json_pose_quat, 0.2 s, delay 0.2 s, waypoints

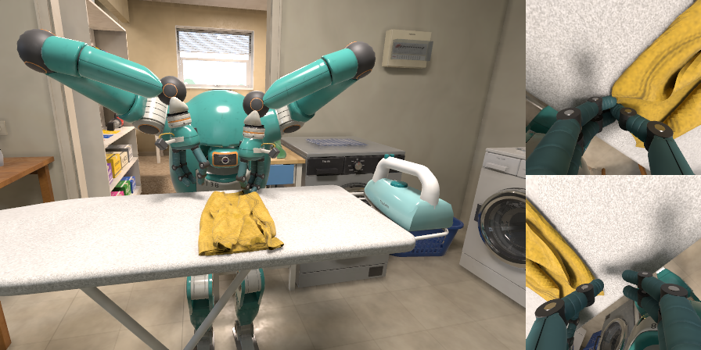R 330 -101 930, 4 20 -98, -71 -68 -17, 24, tips 0 -21 145, 12 19 146, -12 20 146. L 339 45 896, 4 -9 -100, 65 -75 9, 0, tips 0 5 145, 12 -4 146, -12 -3 146. Camera 1114 -94 1165, -94 22 -28, 22 98 2
{"right": {"position": [0.330, -0.101, 0.930], "rotation": [0.101, -0.918, 0.384, 0.021], "gripper": 0.024, "thumb": [0.000, -0.021, 0.145], "index": [0.012, 0.019, 0.146], "middle": [-0.012, 0.020, 0.146]}, "left": {"position": [0.339, 0.045, 0.896], "rotation": [0.049, 0.936, 0.350, 0.004], "gripper": 0.000, "thumb": [0.000, 0.005, 0.145], "index": [0.012, -0.004, 0.146], "middle": [-0.012, -0.003, 0.146]}}

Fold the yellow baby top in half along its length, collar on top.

{"right": {"position": [0.330, -0.097, 0.929], "rotation": [0.101, -0.918, 0.383, 0.019], "index": [0.012, 0.020, 0.146], "middle": [-0.012, 0.020, 0.147]}, "left": {"position": [0.338, 0.047, 0.894], "rotation": [0.054, 0.935, 0.350, -0.003], "thumb": [0.000, -0.022, 0.128], "index": [0.012, 0.016, 0.134], "middle": [-0.012, 0.018, 0.134]}}
